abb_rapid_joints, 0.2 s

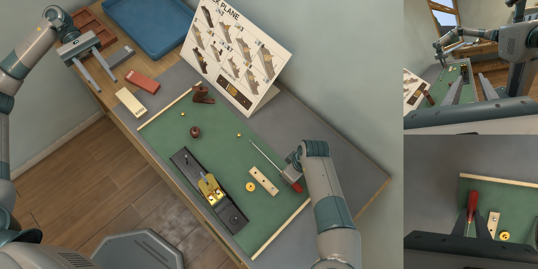R joints 110 36 -126 78 -68 71 137, 710 -321 26, 0 0 -100, -97 24 0, 23. L joints 73 59 -53 76 -29 99 -73, 565 318 250, -27 -92 -28, -96 28 0, 48. Torso joints 621. Base. Camera 324 -221 1012, 32 23 -92, 57 -82 0
T_ROB_R: MoveAbsJ [110.2,36.2,-125.9,77.7,-68.3,71.1,136.9], vmax, fine, tool0;
T_ROB_R: g_MoveTo 23.2;
T_ROB_L: MoveAbsJ [72.9,58.6,-52.7,76.3,-29.0,99.1,-72.6], vmax, fine, tool0;
T_ROB_L: g_MoveTo 47.6;
Set_torso [620.7];
Set_base [0.0,0.0,0.0];

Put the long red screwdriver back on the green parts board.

T_ROB_R: MoveAbsJ [110.2,36.2,-125.9,77.8,-68.4,71.0,136.8], vmax, fine, tool0;
T_ROB_R: g_MoveTo 13.2;
